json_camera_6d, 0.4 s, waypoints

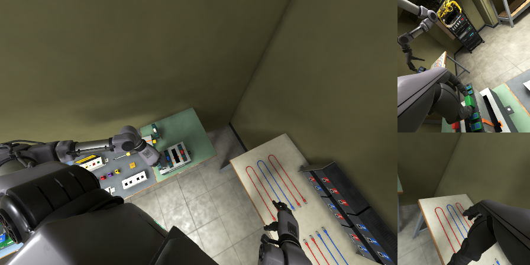R 327 373 594, 0 36 93, 57 -77 30, 96, tips 15 -12 123, 26 105 124, 5 106 125, -16 106 122, -40 102 103. L -240 153 746, 13 27 96, -58 -76 29, 10, tips 15 -29 124, 22 -62 125, 5 -45 63, -12 -43 56, -28 -39 51. Base. Camera 1809, 0 -36 -93
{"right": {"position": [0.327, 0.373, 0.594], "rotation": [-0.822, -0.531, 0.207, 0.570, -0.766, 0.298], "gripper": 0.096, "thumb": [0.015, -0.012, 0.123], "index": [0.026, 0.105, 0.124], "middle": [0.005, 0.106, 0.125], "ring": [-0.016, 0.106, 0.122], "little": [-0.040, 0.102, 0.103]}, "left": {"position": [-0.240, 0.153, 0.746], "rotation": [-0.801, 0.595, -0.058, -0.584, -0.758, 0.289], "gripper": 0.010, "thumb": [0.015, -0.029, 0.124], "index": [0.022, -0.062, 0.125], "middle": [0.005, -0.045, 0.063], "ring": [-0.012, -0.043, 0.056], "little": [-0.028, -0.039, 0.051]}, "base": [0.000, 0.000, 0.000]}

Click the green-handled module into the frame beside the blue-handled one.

{"right": {"position": [0.327, 0.373, 0.594], "rotation": [-0.822, -0.531, 0.206, 0.570, -0.766, 0.298], "gripper": 0.096, "thumb": [0.015, -0.012, 0.123], "index": [0.026, 0.105, 0.124], "middle": [0.005, 0.106, 0.125], "ring": [-0.016, 0.106, 0.122], "little": [-0.040, 0.102, 0.103]}, "left": {"position": [-0.241, 0.154, 0.749], "rotation": [-0.805, 0.590, -0.058, -0.580, -0.763, 0.285], "gripper": 0.000, "thumb": [0.017, -0.039, 0.122], "index": [0.021, -0.053, 0.122], "middle": [0.005, -0.044, 0.063], "ring": [-0.012, -0.042, 0.056], "little": [-0.028, -0.040, 0.051]}, "base": [0.000, 0.000, 0.000]}
